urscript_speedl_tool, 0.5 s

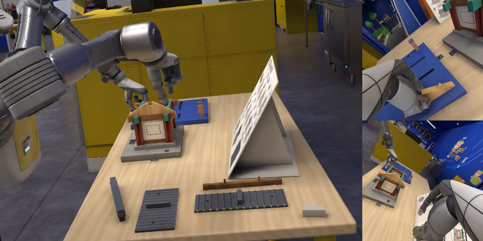R -68 297 1307, 9 96 26, 29 -28 91, 24, tips 14 23 134, 17 79 135, 7 47 80, -11 43 71. L -224 509 1967, 0 100 0, -100 0 4, 0, tips 17 -38 134, 17 -60 135, 7 -47 76, -11 -44 68. Base. Camera 536, -3 27 96, 99 11 0

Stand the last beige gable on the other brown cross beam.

speedl(in_tool([0.000, 0.000, 0.000, 0.00, 0.00, 0.00]), a=5) # right
rq_move(196) # right
set_thumb([0.000, 0.000, 0.000]) # right
set_index([0.000, 0.000, 0.000]) # right
set_middle([0.000, 0.000, 0.000]) # right
set_ring([0.000, 0.000, 0.000]) # right
speedl(in_tool([0.001, 0.000, -0.053, 0.00, 0.00, 0.00]), a=5) # left
rq_move(255) # left
set_thumb([0.000, 0.000, 0.000]) # left
set_index([0.000, 0.000, 0.000]) # left
set_middle([0.000, -0.001, -0.011]) # left
set_ring([0.000, -0.002, -0.011]) # left
set_base([0.000, 0.000, 0.000])
